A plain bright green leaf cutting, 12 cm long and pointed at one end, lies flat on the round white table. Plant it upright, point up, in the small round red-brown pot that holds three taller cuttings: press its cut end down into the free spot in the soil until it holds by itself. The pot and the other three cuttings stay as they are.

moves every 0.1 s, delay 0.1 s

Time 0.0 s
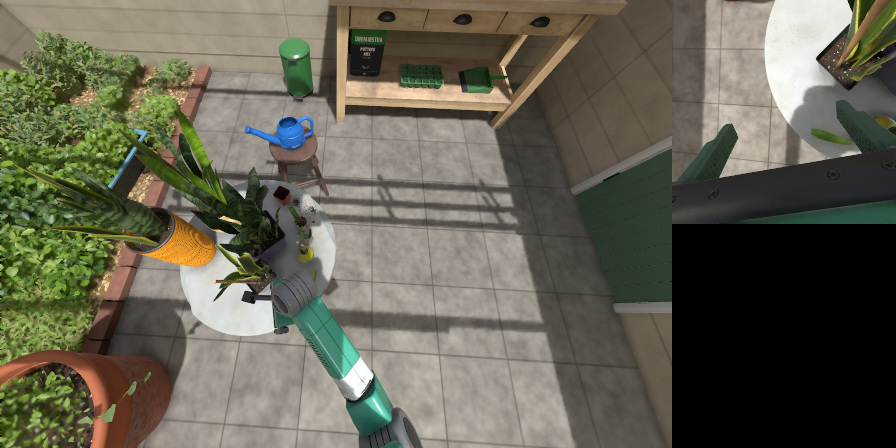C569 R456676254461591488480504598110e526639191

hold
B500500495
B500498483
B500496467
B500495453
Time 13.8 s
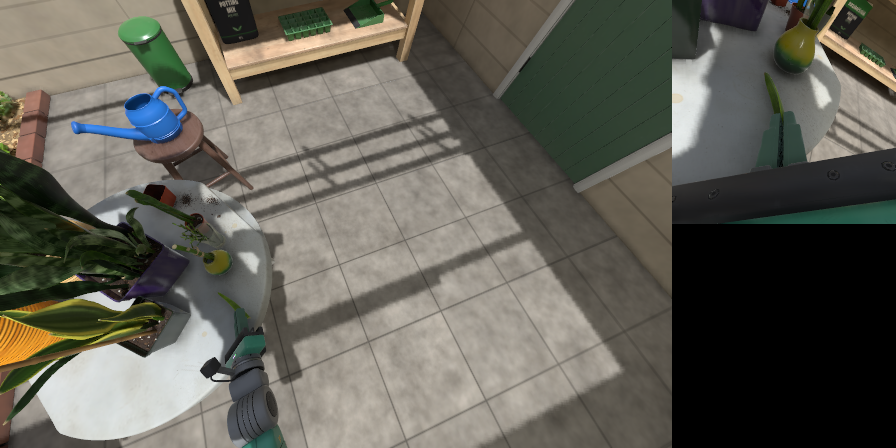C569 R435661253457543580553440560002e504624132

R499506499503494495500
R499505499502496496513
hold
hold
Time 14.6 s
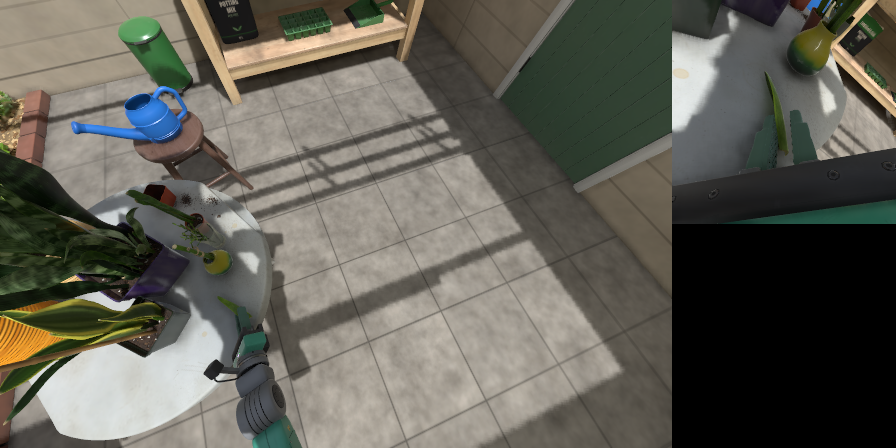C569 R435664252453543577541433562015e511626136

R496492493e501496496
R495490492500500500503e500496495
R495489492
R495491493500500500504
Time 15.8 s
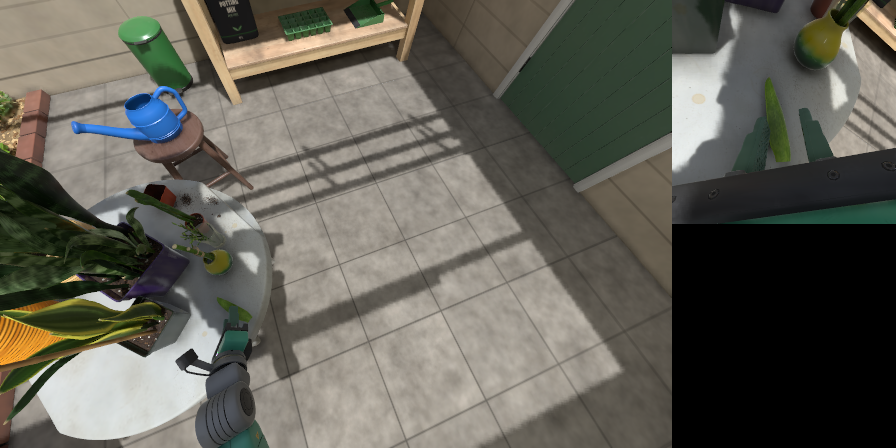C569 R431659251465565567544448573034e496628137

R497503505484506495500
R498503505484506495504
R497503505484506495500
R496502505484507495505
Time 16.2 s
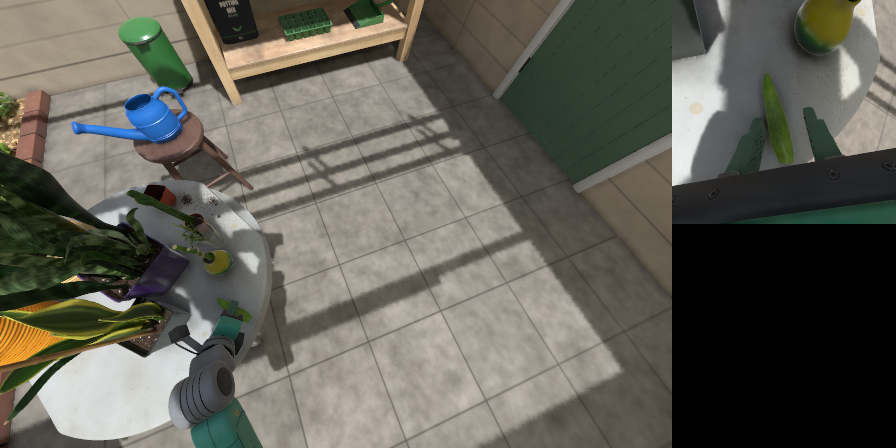C569 R430661253476581553548463579043e487634149

R497502505484507495500
R497502504484506495504e490512547
R497502504484506496500e490509548
R497502504484506496505e492506547
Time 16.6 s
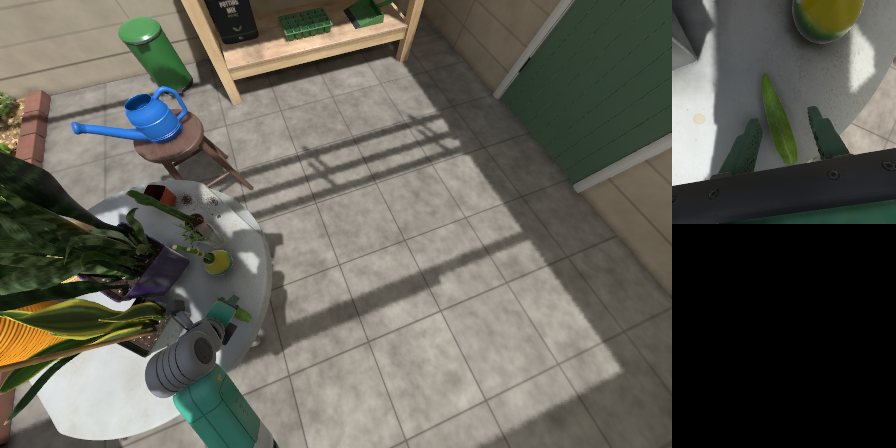C569 R428662255487593535554477581052e481640168

R498502503485506496500e489502539
R499503502486505496500e477497521
R498502501488505496500
R496500503490504497500e454485496
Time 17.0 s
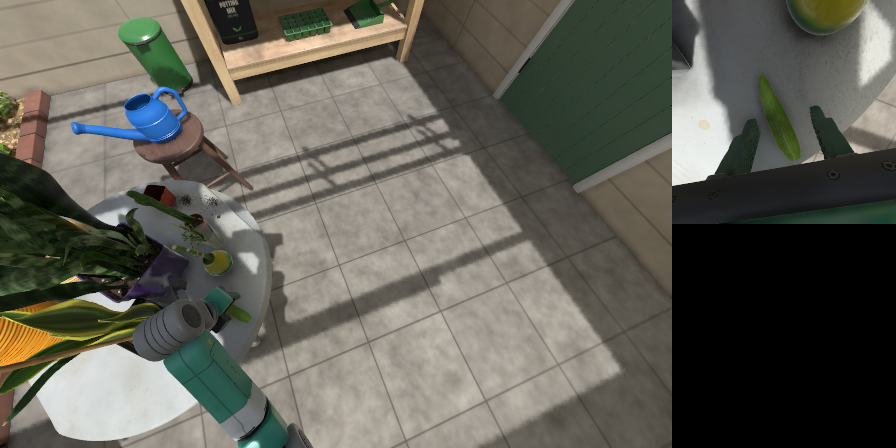C569 R428663256495599515560491579057e476641183

R497499503491504498504e452480491
R498500502493503498500e461482492
R499500501496502498500
Re489495498
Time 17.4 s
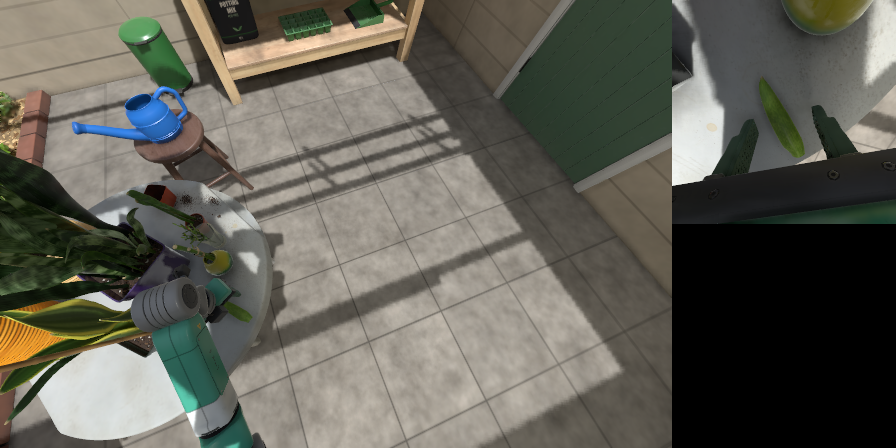C569 R427663257499600502564499577061e458634181

R500500500500500500500
hold
R500500500
R500500500500500500497
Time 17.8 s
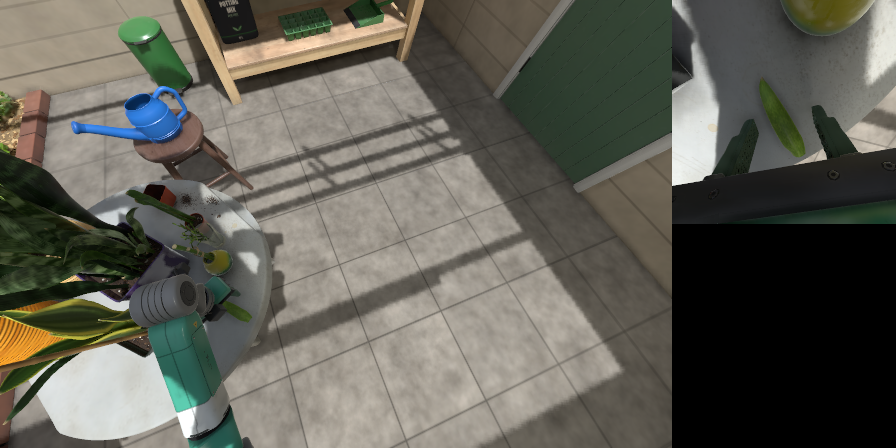C569 R426662257500600500565500576061e455633181

R499502499500498500500
R497503499499495500497e495496497
R496504499499494500500e491494495
R495504498500494501497e493496495
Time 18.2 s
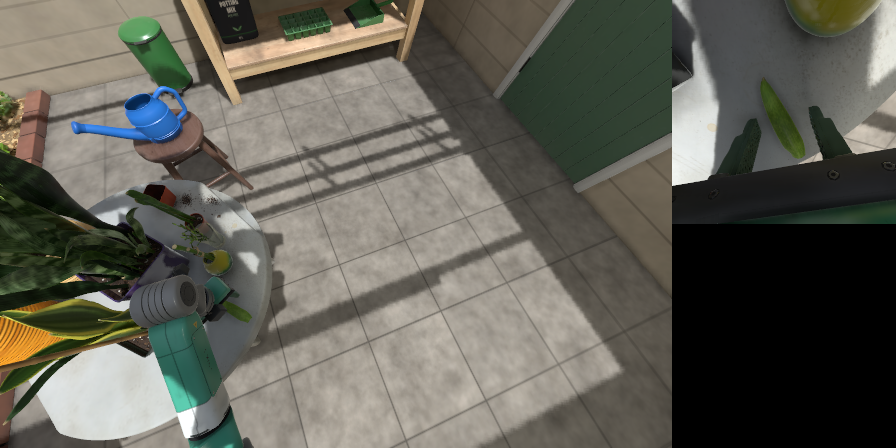C569 R426663257500600500562500578055e454633180

R497505498500496501500e497498496
R499505499500496500497e498498497
R498505500500496500500e498498498
R497505499500496500497e498499498
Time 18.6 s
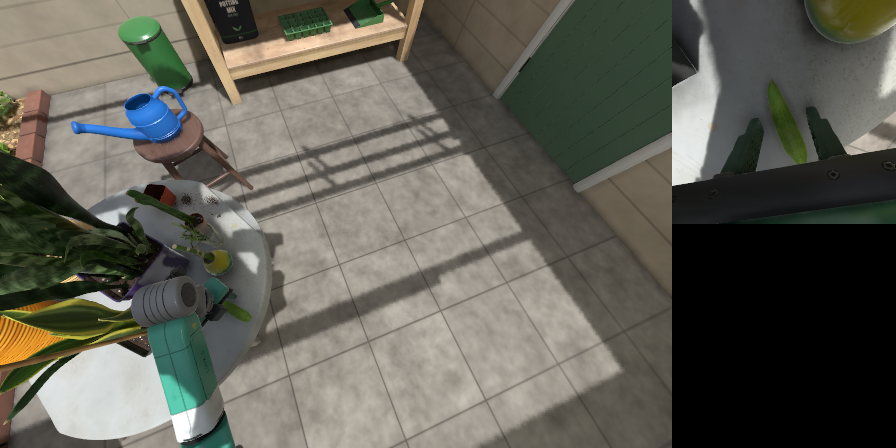C569 R425665256499600499557501582049e452631178

R497505499499497500500e497498498
R498505499499497500497e497498498
R499503500e495497496
R500502500e494496495
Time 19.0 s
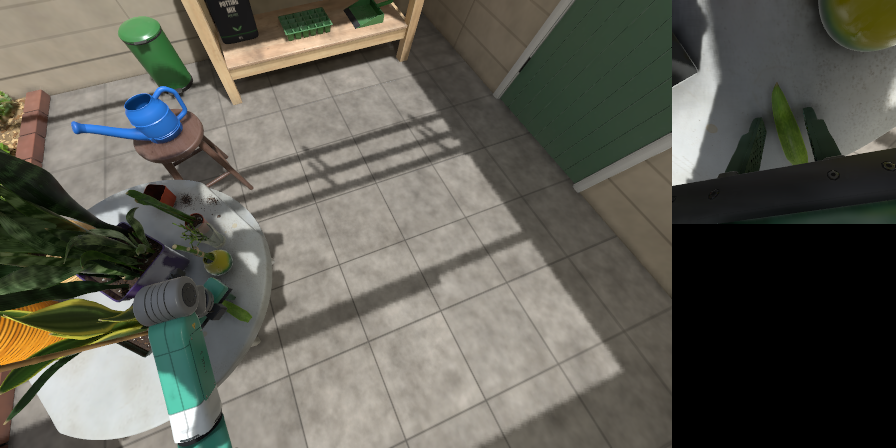C569 R423667256499600498552502585043e451630178

R500502500e494495495
R499503500e494495495
Re493495495
R500502500e493495495
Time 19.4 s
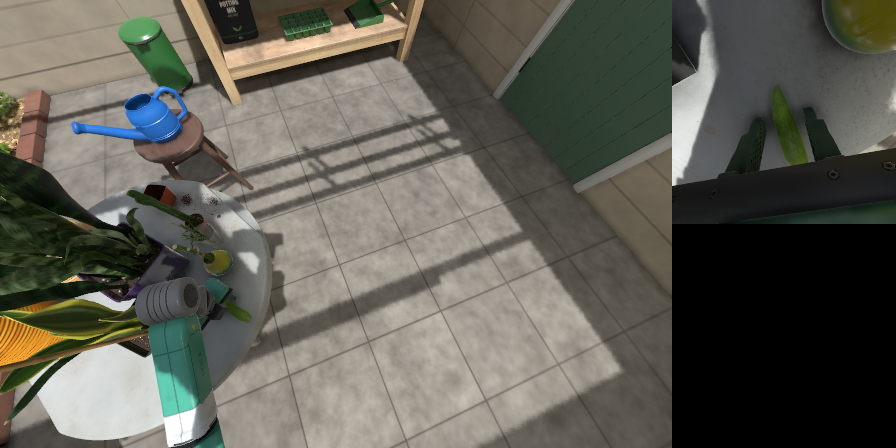C569 R423668256499600498552502586043e448628176

R500502500e493494495
R500500500e500500500
hold
hold
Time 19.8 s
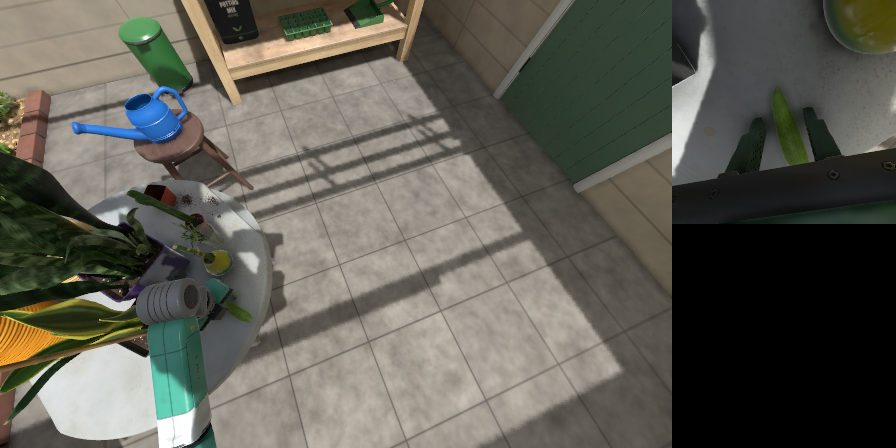C569 R423669256499600498552502586043e446627175

hold
hold
hold
R501501500e498498498
